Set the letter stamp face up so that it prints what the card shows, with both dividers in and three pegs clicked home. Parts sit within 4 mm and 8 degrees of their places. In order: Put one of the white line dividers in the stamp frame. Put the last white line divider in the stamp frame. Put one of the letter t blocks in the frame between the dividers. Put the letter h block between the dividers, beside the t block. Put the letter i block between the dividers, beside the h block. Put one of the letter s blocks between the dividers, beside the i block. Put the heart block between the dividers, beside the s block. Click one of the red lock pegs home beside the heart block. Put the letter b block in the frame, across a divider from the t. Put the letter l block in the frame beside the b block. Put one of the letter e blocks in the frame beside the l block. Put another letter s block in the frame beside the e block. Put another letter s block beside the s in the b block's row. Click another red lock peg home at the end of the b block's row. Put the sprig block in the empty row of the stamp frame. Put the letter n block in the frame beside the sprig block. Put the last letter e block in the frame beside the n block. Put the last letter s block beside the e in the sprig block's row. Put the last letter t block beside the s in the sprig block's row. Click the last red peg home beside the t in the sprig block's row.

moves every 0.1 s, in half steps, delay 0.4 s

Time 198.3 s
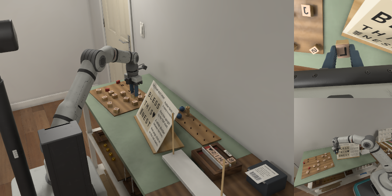C528 R465705658500600500567500426027e427619579

R582424414500508500500
R582430416500506498500
R587440417498506498500
R589450417498508500500
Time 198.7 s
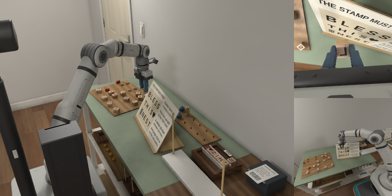C528 R478691643500600500564501423027e431609566

R591464417498508500500
R591478419500508500500
R591496419500506500500
R593512418500506500500
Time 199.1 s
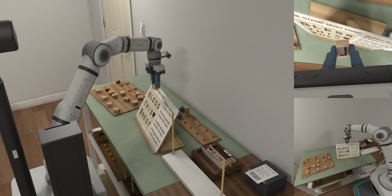C528 R498676624500600500560500420027e436603556

R593528418500508498500
R589540417500508498500
R585554418500508498500
R584564416498506500500
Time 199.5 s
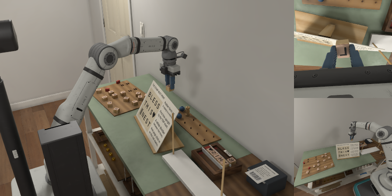C528 R516673607499600500556501417027e444604549

R582572416498506500500
R578578415500506500500
R574580414500508498500
R574578412500508498500
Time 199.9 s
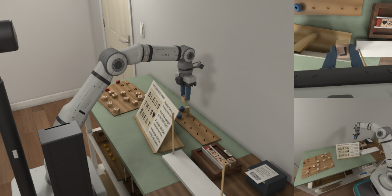C528 R534681590500600501551501414027e454609544

R574576414500508498500
R574574414500506500500
R574572414500506500500
R576574413500508498500
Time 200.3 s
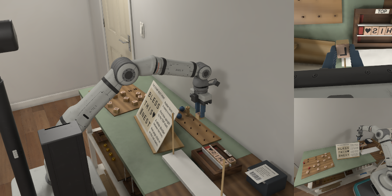C528 R550697573499600500547500412027e465617538

R567570423500508498500
R551560442
R530548466
R514536485
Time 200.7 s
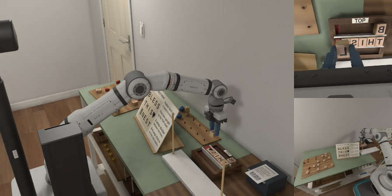C528 R565712555499600500543501410027e477630531

R503524495
hold
R498502502500502500500
hold
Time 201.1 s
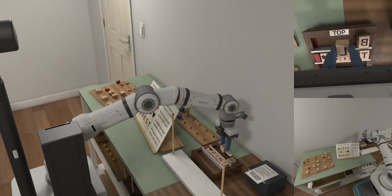C528 R574723545499600500540501408027e485644526

hold
R500500500
R500504498
R500510498
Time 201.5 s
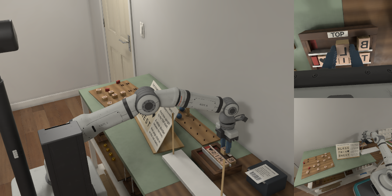C528 R574726545500600500540500408027e486645526

R500512500
R500512500
R498510500500502500500
R498510498
R498510498
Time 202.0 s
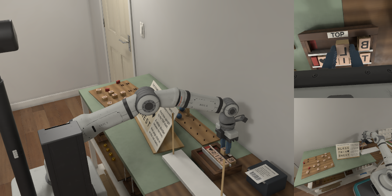C528 R574727544500600500539500408027e486646526

R498512498
R500512500
R500510498
R501508496
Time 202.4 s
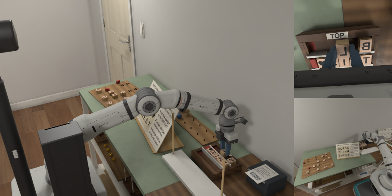C528 R574729544500600500539500408027e486647526

R503508493
R504508491
R504508491
R504504491
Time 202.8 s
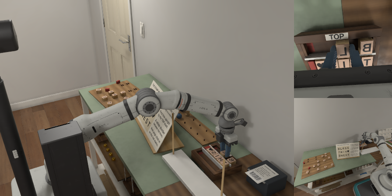C528 R574732544500600500539500408027e487647526

R503502493
hold
hold
hold
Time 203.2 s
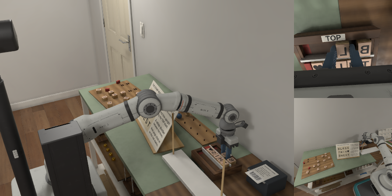C528 R574734542500600500539500408027e487649525

R500500498
R500500500
R500500498
hold
R502500498
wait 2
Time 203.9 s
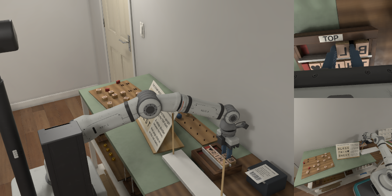C528 R575734541500600500539500408027e487649524

hold
R500500500500500500510
R500500500500500500504
hold
hold
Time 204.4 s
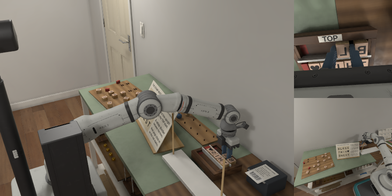C528 R575734541500600500539500408027e488649524

R500494500
R498472500
R495448505
R481430520
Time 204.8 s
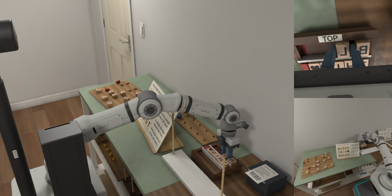C528 R575734541500600500539500408031e488649524

R462426539500502500500
R442428561
R426432574500504500500
R419432582500504500500
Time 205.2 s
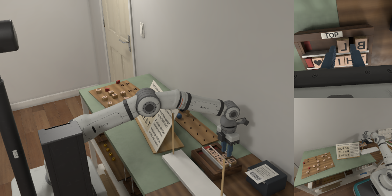C528 R574727542500600500539500408031e487646524

R417424582500506500500
R419416582
R419412582500504502500
R419414582500504502500
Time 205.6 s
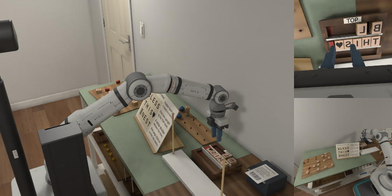C528 R564715552500600500537500407031e478630529

R417418582500504502500
R415426580500504500500
R413436579500504500500
R409448579500506500500
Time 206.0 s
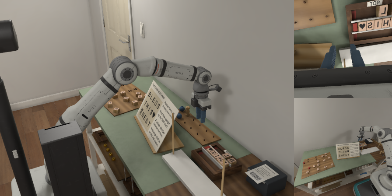C528 R546696571500600500534500406031e465615535

R404462578
R402482577500504502500
R400502575500504502500
R398524575500504502500
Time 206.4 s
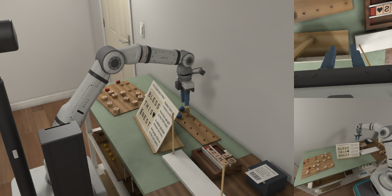C528 R528682587501600500531500405031e451605540

R403536570500504500500
R425536556
R450528537502502502500
R477516518
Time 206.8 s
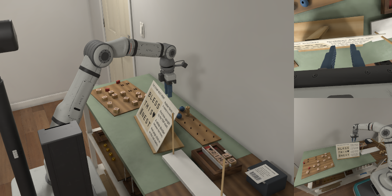C528 R508679602500600500528500404031e440599544

hold
R500500500500500500500
hold
hold
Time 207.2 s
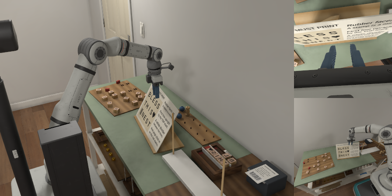C528 R494686613500600500526500403031e434598548

B503500500
B509500500
B518500501
B526500501
B534500502
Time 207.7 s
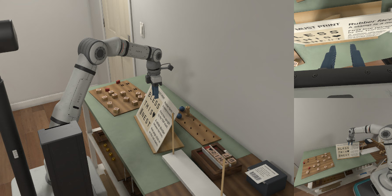C528 R494686613500600500526500403031e434598549

B541500502
B547500503
B551500504
B554501505
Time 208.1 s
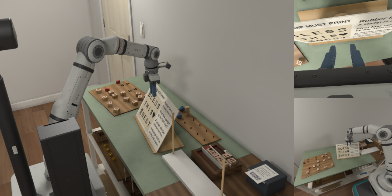C528 R491686620500600500526500403031e431598555

B555501505
B555501504
B553501504
B549501504
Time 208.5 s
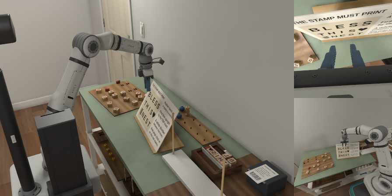C528 R482686638500600500526500403031e423598571

B544501502
B538501501
B531501500
B522501499
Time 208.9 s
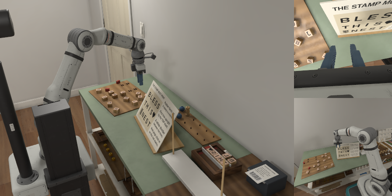C528 R472686659500600500527500404031e413598591

B513502498
hold
hold
hold
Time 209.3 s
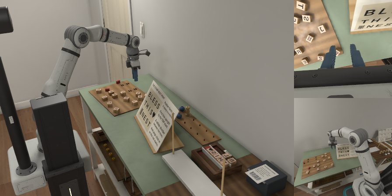C528 R465686672500600500528500404031e406598606

R483510517 B500500500
R462520539500502500500
R437534566500504500500
R421542581500506500500
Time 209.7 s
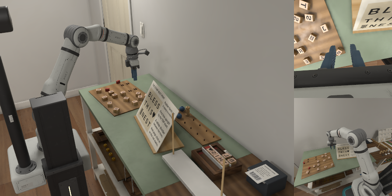C528 R464686674500600500528500404031e404598609

R412548589500506500500
R411550591500506500500
R411550591502506500500
R411548591502506500500
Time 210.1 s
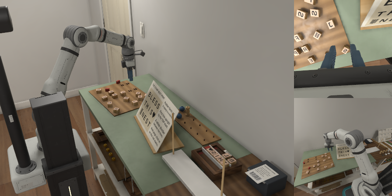C528 R455691683500600500526500403031e403599613

R411548591502506502500
R410548589500506502500
R410548589500506500500
R410548589502506500500
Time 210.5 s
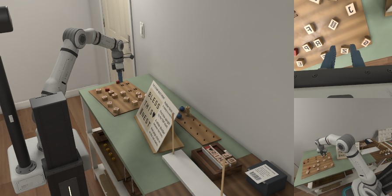C528 R437701701500600500522500402031e398605624

R411550591502506500500
R413548591502506502500
R413538591502506502500
R414530587502506500500
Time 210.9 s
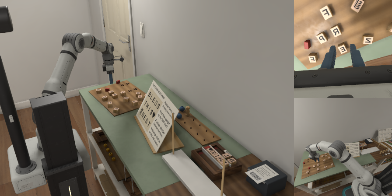C528 R419711720500600499517499402031e392615637

R429532570
R450540550500504500500
R476540527
R494532509
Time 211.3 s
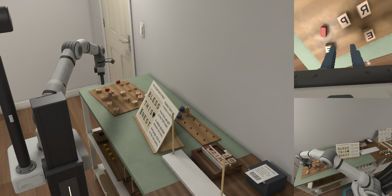C528 R401720738500600500513500401031e385629650

R500516500
hold
R502500500
hold
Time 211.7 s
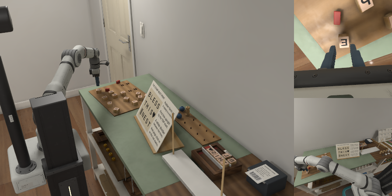C528 R392727747500600499511499401031e379643658

hold
hold
R499514496500500500505
R499528494
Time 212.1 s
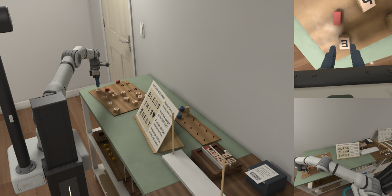C528 R392729747500600500511500401031e379644659

R499538494
R500536498
R500532498
R500526500
hold
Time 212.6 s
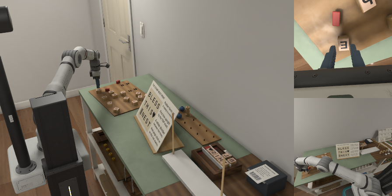C528 R392731746500600500511500401035e379644659

R500504500
hold
hold
R500500500502500500464
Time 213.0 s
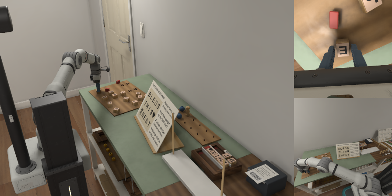C528 R392738746500600500511500401036e380647660

hold
hold
hold
hold
hold
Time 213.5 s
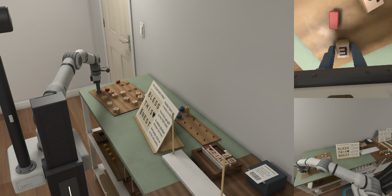C528 R392739746500600500511500401034e380647660

R500492500
R500480500
R500464500
R500448498
R513440494
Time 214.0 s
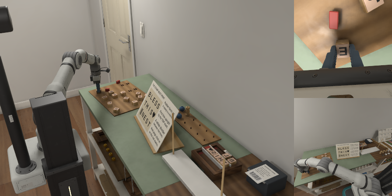C528 R392739746500600501511501401027e380647660

R539436481
R573442467498498500500
R605452451498496500500
R624468443498496500500
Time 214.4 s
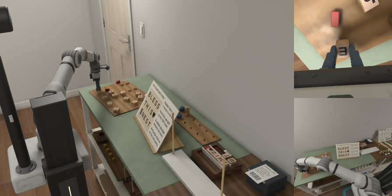C528 R392734746500600501511501401027e379644659

R631478440500496500500
R631484438500496500500
R629484438500496500500
R629480440500496500500
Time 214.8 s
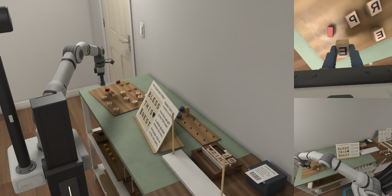C528 R405721740500600500512500401027e385635653

R632476442500496500500
R631472440498496498500
R629470438498496498500
R627470439500496498500
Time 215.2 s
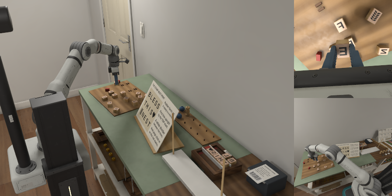C528 R428717729500600501515501401027e398629646

R627470437500496500500
R624472433500496500500
R621474429500496500500
R616478424500496498500
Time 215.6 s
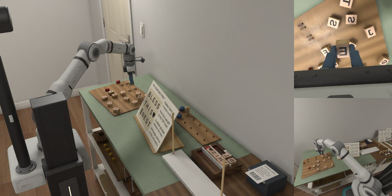C528 R455713717500600500517500402027e411629639

R609480417500496498500
R599486409498496500500
R592488400498496500500
R579490388500496500500
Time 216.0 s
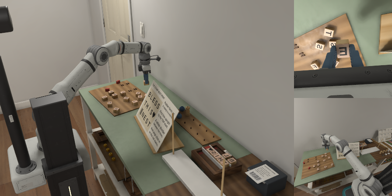C528 R483706702499600501521501402027e423632632

R568492378500496500500
R552492385500496498500
R537494410
R521496445498498500500
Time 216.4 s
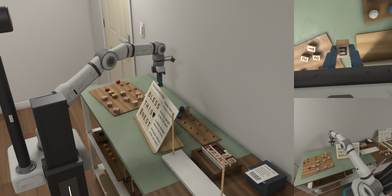C528 R504703684500600500524500403027e434635624

R508498476
hold
hold
R498500500
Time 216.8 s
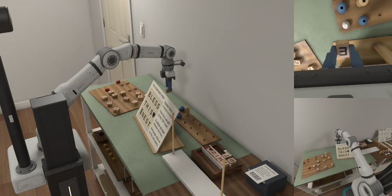C528 R515702662500600501526501403027e438628612

hold
hold
B496500500
B488500500
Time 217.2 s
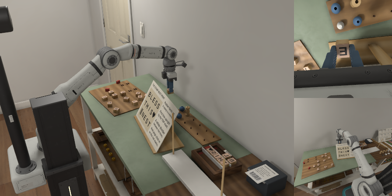C528 R516701659500600500527500404027e438628611

B480500499
R501498496502500500500 B472500498
B464500498
B458500497
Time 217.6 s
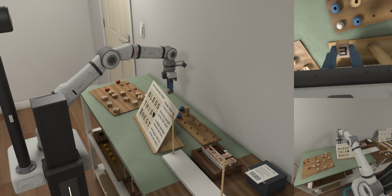C528 R516701659500600500527500404027e439628610

R502500498 B452500496
B448500495
B445501494
B444501494
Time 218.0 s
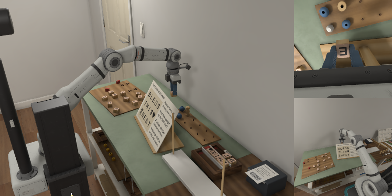C528 R522701647500600500527500404027e443627600

B445501495
B447500497
B450501498
B454501498
